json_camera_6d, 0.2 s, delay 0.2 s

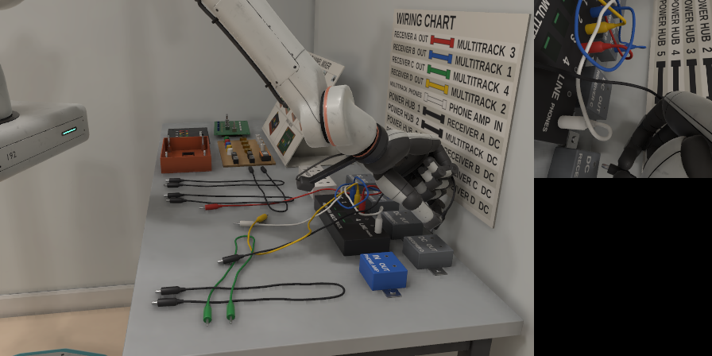R 300 74 841, 65 76 -3, 42 -32 85, 0, tips 24 54 155, 26 79 157, 9 64 89, -15 62 79, -32 59 72. Base. Camera 422, 0 -94 -34
{"arm": {"position": [0.300, 0.074, 0.841], "rotation": [-0.635, 0.565, 0.527, 0.419, -0.321, 0.849], "gripper": 0.000, "thumb": [0.024, 0.054, 0.155], "index": [0.026, 0.079, 0.157], "middle": [0.009, 0.064, 0.089], "ring": [-0.015, 0.062, 0.079], "little": [-0.032, 0.059, 0.072]}, "base": [0.000, 0.000, 0.000]}

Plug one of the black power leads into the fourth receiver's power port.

{"arm": {"position": [0.299, 0.083, 0.844], "rotation": [-0.634, 0.565, 0.528, 0.420, -0.322, 0.849], "gripper": 0.000, "thumb": [0.025, 0.061, 0.152], "index": [0.027, 0.072, 0.154], "middle": [0.009, 0.064, 0.090], "ring": [-0.015, 0.061, 0.079], "little": [-0.031, 0.059, 0.073]}, "base": [0.000, 0.000, 0.000]}
